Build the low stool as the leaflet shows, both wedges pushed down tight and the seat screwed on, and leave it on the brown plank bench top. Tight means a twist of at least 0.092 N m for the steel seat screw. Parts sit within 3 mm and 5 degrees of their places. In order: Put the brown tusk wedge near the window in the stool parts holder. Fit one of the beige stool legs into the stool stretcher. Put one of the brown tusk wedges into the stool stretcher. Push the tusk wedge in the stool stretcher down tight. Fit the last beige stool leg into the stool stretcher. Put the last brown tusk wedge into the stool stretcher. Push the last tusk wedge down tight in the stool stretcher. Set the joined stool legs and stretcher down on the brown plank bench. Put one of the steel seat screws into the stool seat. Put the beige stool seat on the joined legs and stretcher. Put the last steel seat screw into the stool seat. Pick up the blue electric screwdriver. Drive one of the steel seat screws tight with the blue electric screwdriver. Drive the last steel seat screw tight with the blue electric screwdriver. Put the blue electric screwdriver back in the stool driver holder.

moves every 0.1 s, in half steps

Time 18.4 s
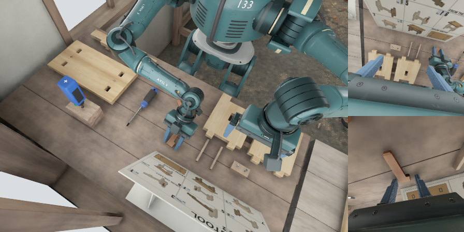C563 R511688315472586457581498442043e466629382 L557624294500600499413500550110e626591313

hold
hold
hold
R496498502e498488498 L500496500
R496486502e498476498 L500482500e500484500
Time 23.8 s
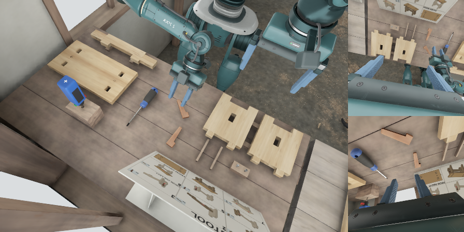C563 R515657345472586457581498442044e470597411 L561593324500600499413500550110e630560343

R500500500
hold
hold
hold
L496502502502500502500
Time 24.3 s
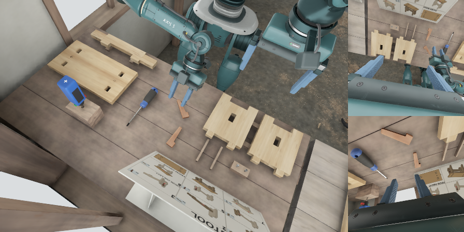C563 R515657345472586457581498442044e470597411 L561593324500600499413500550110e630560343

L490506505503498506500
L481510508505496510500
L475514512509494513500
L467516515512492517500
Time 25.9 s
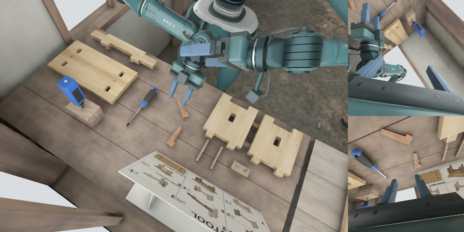C563 R515657345472586457581498442044e470597411 L521595340422550537438432461110e633583343

L459464470571450534500
L472466452577448533500
L484472435583444533500
L499484418587442530500
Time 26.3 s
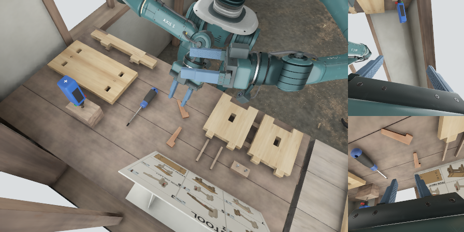C563 R515657345472586457581498442044e470597411 L515587328401508515483465408110e637593346

L513500402589442530500
L530518393589442530500
L550540385591438528500
L568562383593436528500
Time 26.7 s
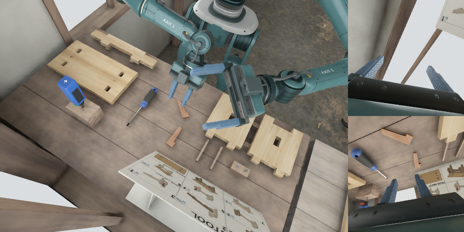C563 R515657345472586457581498442044e470597411 L521591308403492477521523405110e642601351

L582584390591436528500
L597608401589432526500e527534532
L613626417587430524500e529526531
L627636438584428522500e527524532
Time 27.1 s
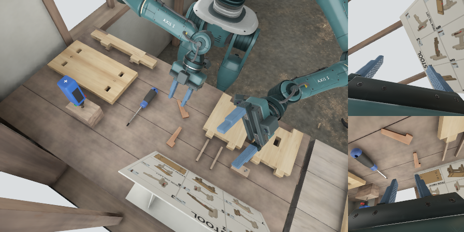C563 R515657345472586457581498442044e470597411 L544615286431509428546582466110e648608358

L637650457584424520500e525522530
L637654477586422522500e518512520
L620646495587422526500e509500507
L591618504581428529500e497488490
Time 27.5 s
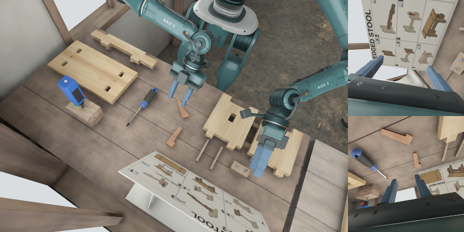C563 R515657345472586457581498442044e470597411 L568643282465545418532588535110e652611362

L559584507569438528500e488480479
L541562510561442527500e484474473
L534548515555444525500e484470473
L530536519550446522500e486470475
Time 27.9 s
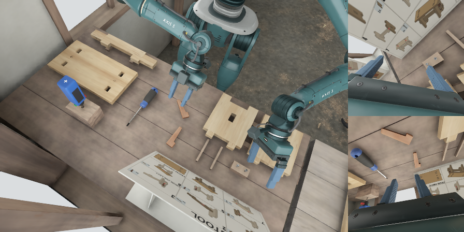C563 R515657345471586457581498442044e470597411 L579659285487578438486560579110e650606357

L528526524548448518500e486472477
L527518528543448514500e488474481
L525512528541450512500e490472483
L523506528537452511500e493470485
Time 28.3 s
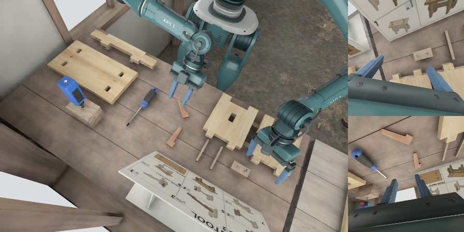C563 R515657345471586457581498442044e470597411 L584663290496591460454534582110e647600353

L519500528535456509500e493474487
L515496527531460507500e493476489
L512494525529464505500e493480491
L512490523524468504500e495482492
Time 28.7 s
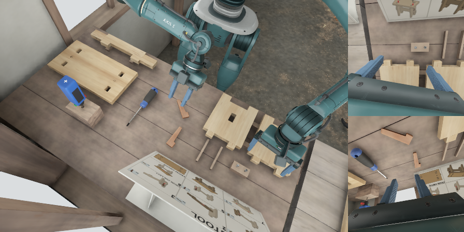C563 R515657345471586457581498442044e470597411 L588662296500599483427511568110e646595351

L508490521522470504500e495482492
L506488518518474502500e497482494
L505490516516480501500e495486494
L505490512512484501500e498490496
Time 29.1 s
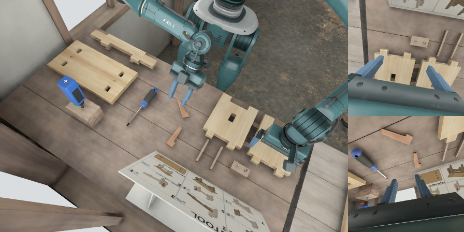C563 R515657345472586457581498442044e470597411 L589660300501600496416502555110e645592350

L503492508510488501500e498496498
L501496506506492501500e500494498
L500498504
hold
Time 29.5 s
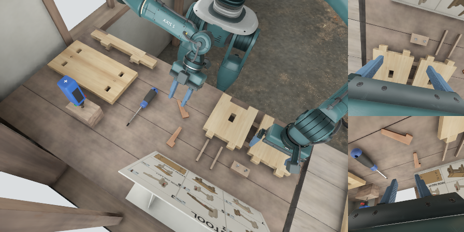C563 R515657345472586457581498442044e470597411 L590659301500600500414500551110e645590349

hold
hold
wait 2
R488502517500508496531 L500522500500500500460
R473504539501516490500 L500548500500498500460
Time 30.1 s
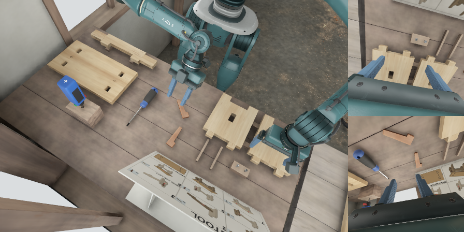C563 R513657348472586459579497439053e468597412 L590662301500600500414500551099e645591349

R459508558501522484500 L500570500500500500460
R452510573502528480500 L498580500500500500460
R447510581502532480500 L500572500500500498464
R445510581502534480500 L500552500
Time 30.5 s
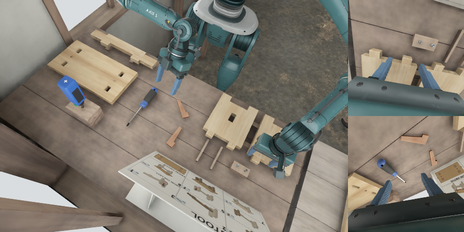C563 R503659363476591465564487424075e456600423 L590677301500600500414500550063e641597349

R445510581502534482500 L502526500
R445510581504534482500
R445510583504534482500 L500500500
R445510581504534482500
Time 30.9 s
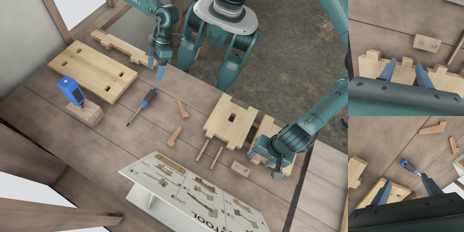C563 R492661380481594472541482410075e445602441 L590679301500600500414500550050e640598349

R445510581505534484500
R443510584507536483500
R445508581507536485500
R445508581507536485500
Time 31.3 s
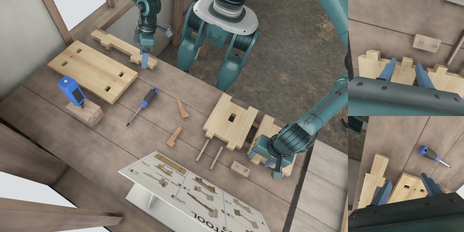C563 R480663397486597480514482403075e438601461 L590679301500600500414500550050e640598349

R445510583507536487500
R445508583507536487500
R445508583507536487500
R443508584509536487500
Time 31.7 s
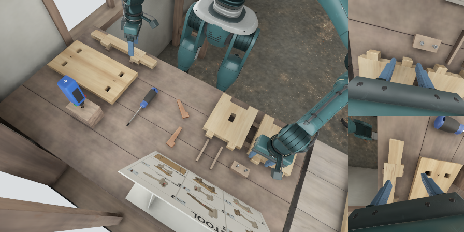C563 R470664413491599487489486402075e435595482 L590679301500600500414500550050e640598349

R445510581509536489500
R449514577509536489500
R461532560509536491500
R477550538509532491500
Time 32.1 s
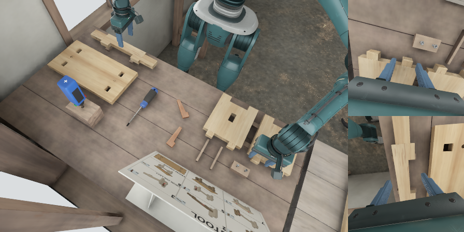C563 R459669429497600496460495408075e437588497 L590679301500600500414500550050e640598349

R490554517507526493500
R497546506506520495500e496510482
R500528502e497504484
Re499502494
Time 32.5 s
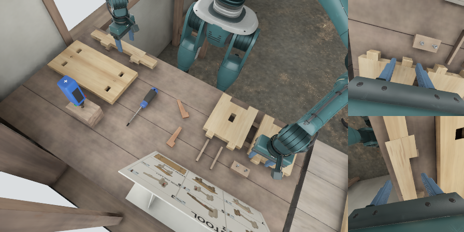C563 R458677430500600500450500414075e437590495 L590679301500600500414500550050e640598349

hold
hold
R504512500500500500500 L496516502
R508524499500502498500 L494530503500502500500
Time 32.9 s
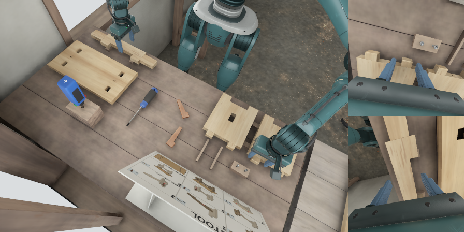C563 R459679430500600500450500414075e437590495 L589681301500600500414500550050e640599349

R508534501 L496536502
R504536500 L498530500500500500472
R500532500 L500518500
R500526500
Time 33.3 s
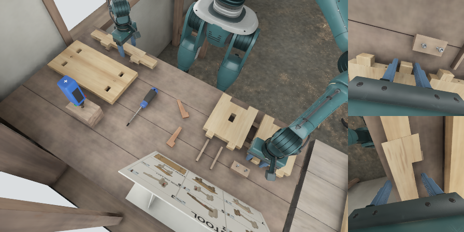C563 R460686430501600500449500414075e437594492 L589686301500600500414500551036e638602349

R500514502
hold
R500500500
R500500500500500500460
R500500500500500500460
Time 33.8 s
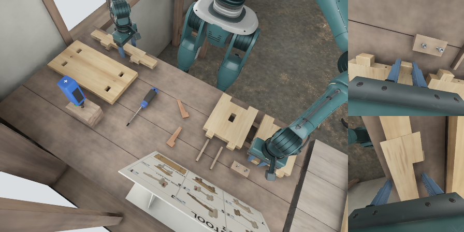C563 R459687430501600500449500414075e437594492 L589686301500600500414500551028e638602349

R500500500500500500460
R500500500500500500460
R500500500500500500460
R500500500500500500460
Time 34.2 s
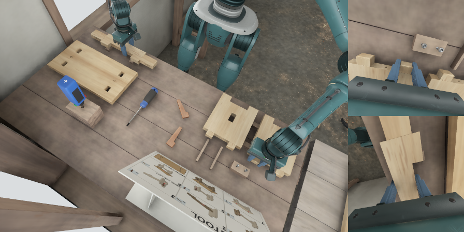C563 R459687430501600500449500414044e437594492 L589686301500600500414500551028e638602349

R500500500500500500490
R500500500500500500490
R500500500500500500490
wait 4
R500476500 L503478506
R502450498500500498500 L507452511
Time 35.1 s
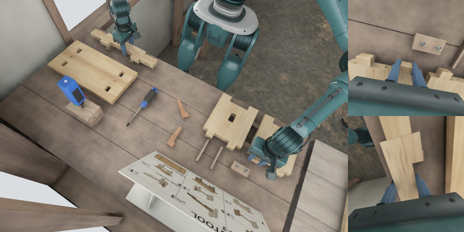C563 R460686430501600500449501414044e437594492 L589685302500600500414500551027e639601349

R511422491497506494500 L512428517
R523414484497512486500 L514418525
R534430475496518478500 L517416531
R541454468495522472500 L521420536
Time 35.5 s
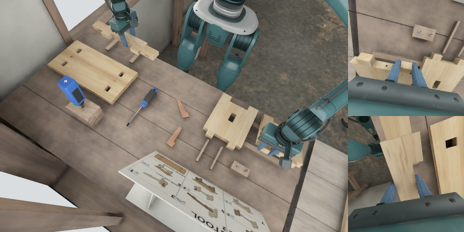C563 R465669427513599497441505419044e437588496 L592667307500600499414500551028e648594352

R547470466495524468500 L526424544502500500500
R545472466497526468500 L531430549
R545470468499524468500 L533434555
R545470466499524470500 L536442561502500500500
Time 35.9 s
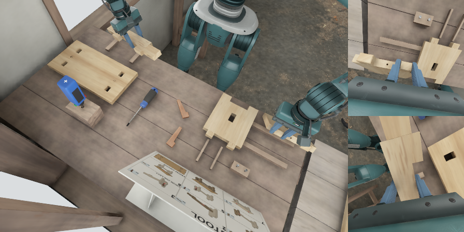C563 R474663420534594491430519431044e436589494 L599653318500600499414500551028e659587358

R545470466501524470500 L538450565
R545470466501522468500 L540458569
R543470468503522468500 L543466572
R545470468505522467500 L545468572
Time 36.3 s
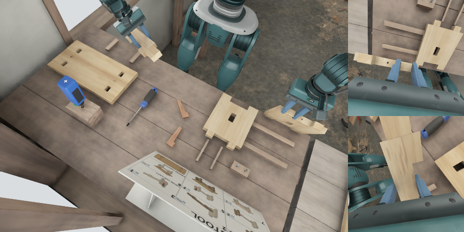C563 R483658413551585487426535442044e436591491 L606645330500600499414500551028e670580368

R545468468505520467500e496504480 L538454563
R545468466507518465500 L529432550502500500490
R543468466507518465500 L504412526500500500500
R541470468509518467500 L480406502498498500500
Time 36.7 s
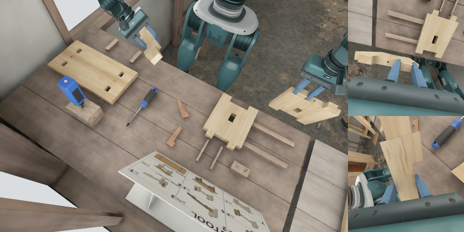C563 R492651406568571482430556455044e435593486 L612632341499600500414500551028e677574378

R541468468509518467500 L442424481494496501500
R541466466511516465500 L413450468492496503500
R541468466511514465500 L398466463490496503500e427520408
R543468468511514465500 L396468461490494503500
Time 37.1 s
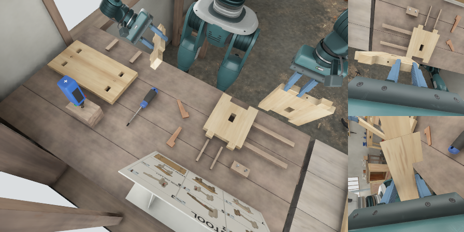C563 R502644398583552478444577470044e436597482 L594620334498600494412501547028e666578364

R543466468513512465500 L394468465488492503500
R541466468513510465500 L395470471490492503500
R541466468515510465500 L393470476488494503500
R541466468515510465500 L392472482488494503500
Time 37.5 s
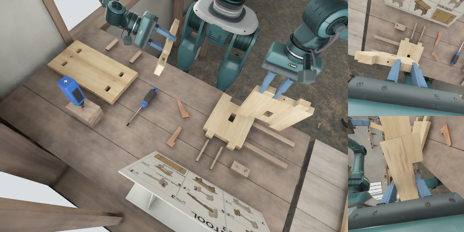C563 R511636392592532476464592483044e437603476 L571614328496599486410502542028e647580349

R539466470515508465500 L393476492490494503500
R539464468515506463500 L391476496490494503500
R539466468515504465500 L389476498488494503500e397482469
R538468472515504466500 L390476500488492503500
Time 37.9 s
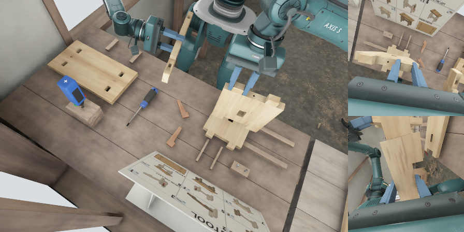C563 R519630385596510475488599495044e440611470 L548610327494597478407503538028e626578341

R528474479512502473500e523536484 L392476500490492505500e400470487
R519480484508502481500e523528490 L394476502490494505500e405462495
R509492491503502490500e514516495 L394478504488494505500e404466503
R504498498e504506498 L392480510488494503500e398476509
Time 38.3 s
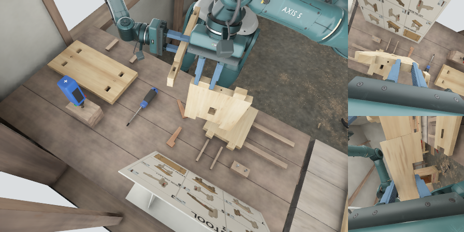C563 R523626382596500473500600500044e444616467 L526605327492595471405502533028e605572339

L393482520488494505500e401480515
L396484532488494505500
L403490541488494505500
L412494546490494503500
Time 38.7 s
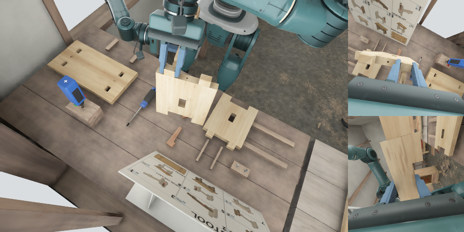C563 R523626382596500473500600500044e444616467 L504603334490593464404501528028e584569343

L429496539492496503500
L452494528494498503500
L477496514
hold
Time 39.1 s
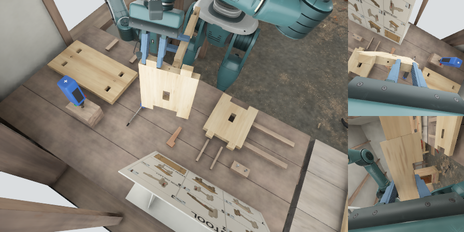C563 R523626382596500473500600500044e444616467 L495603339489591461404500526028e573568348

hold
hold
L503496516498500500500
L507494530496500500500
L507494535494500501500
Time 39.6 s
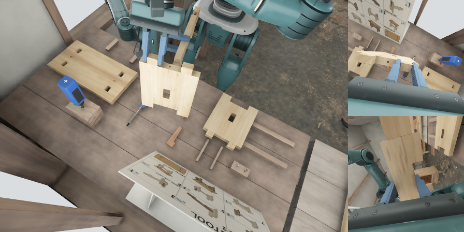C563 R523626382596500473500600500044e444616467 L496603342488591460404499527028e573568348

L505494532e500490502
L504496520
hold
hold
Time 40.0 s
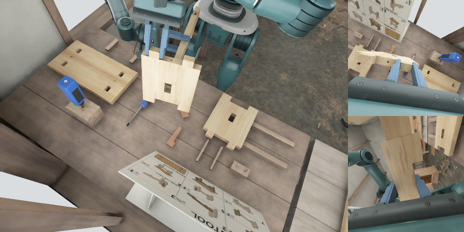C563 R523626382596500473500600500044e444616467 L496602346488590459404499526028e573567348

hold
L501498508494502501500
L503498514488502501500
L503498516
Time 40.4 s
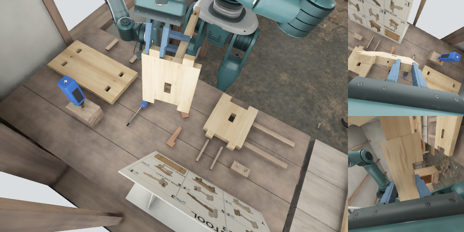C563 R523626382596500473500600500044e444616467 L497602347487588454404500527028e573567348

L503498512
L503500508
L502502504502500498500
L500502498510500497500
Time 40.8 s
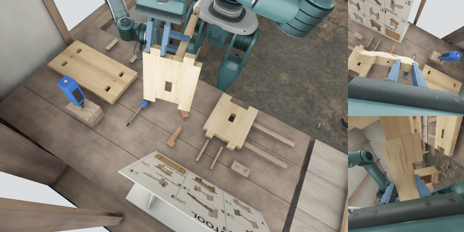C563 R523626382596500473500600500044e444616467 L497603349487589456404500527028e573567348

L497500492516500495500
L497498488518500494500
L497498490518500494500
L500498502
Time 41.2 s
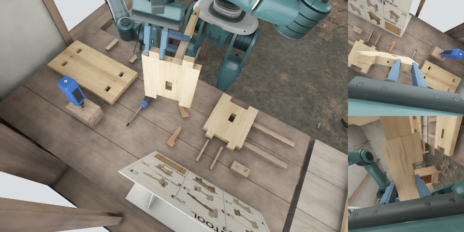C563 R523626382596500473500600500044e444616467 L497603346491594468404500527028e573568349

L503496516504500498500
L509496527e506486499
L511496535e508476499
R500500502502498500500 L512496539e504476502
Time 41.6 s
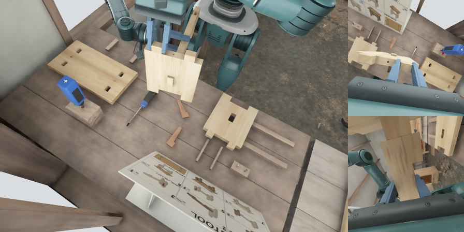C563 R523626382596500473500600500044e444616467 L498603351491595469404500527028e573566349

L512496539e504480502
R500500500 L509496535e502476504
L509496529e502478504
L506496524e502490502
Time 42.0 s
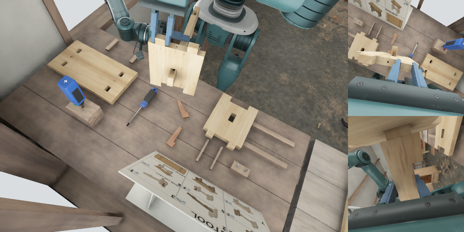C563 R523626382596500474500600500044e444617467 L500603359491594468404500527028e574562349

L504496520e498496502
Le498496502
hold
L500496502
hold
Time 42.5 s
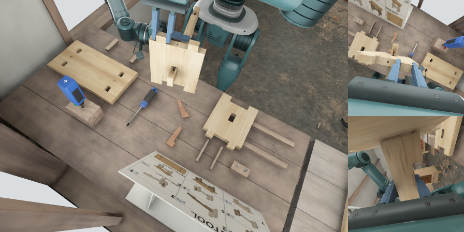C563 R523626382596500474500600500044e444617467 L500603361491594468404500527028e573562349

L500498502502500500522
hold
hold
hold
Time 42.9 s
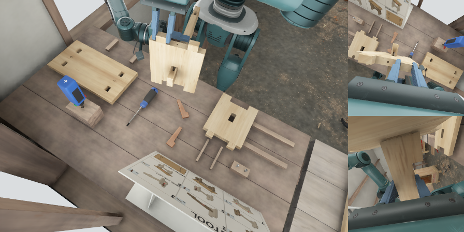C563 R523626382596500474500600500044e444617467 L500603361491595469404500527030e574562349

hold
hold
L502500500
hold
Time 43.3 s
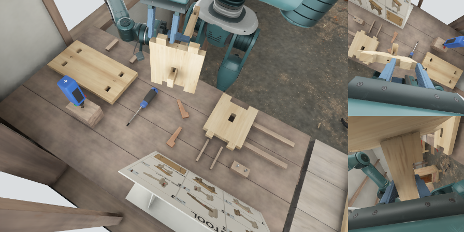C563 R523627382597501474500600502044e444616467 L500603361491595469404500527050e573562349

L500496500
L500476500
L500454500500500500490e503464508
L499442490502496504500e507458507
